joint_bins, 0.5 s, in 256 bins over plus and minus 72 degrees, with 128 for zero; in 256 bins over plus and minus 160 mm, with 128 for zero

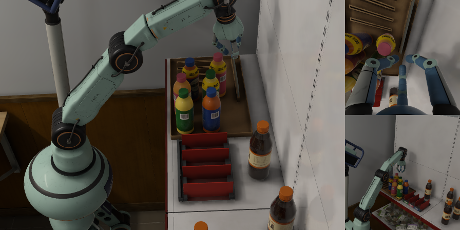R joints -7 27 34 7 104 25, 557 98 201, 15 15 -98, 95 -28 10, 18, tips 0 -17 146, 14 8 146, -15 9 146. Torso joints 304. Base. Camera 393 -1190 1199, -3 71 -70, 100 -2 -6

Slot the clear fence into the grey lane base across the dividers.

113 144 126 114 124 115 31 128 128 128 128 128 128 128 128 128 128 128 128 128
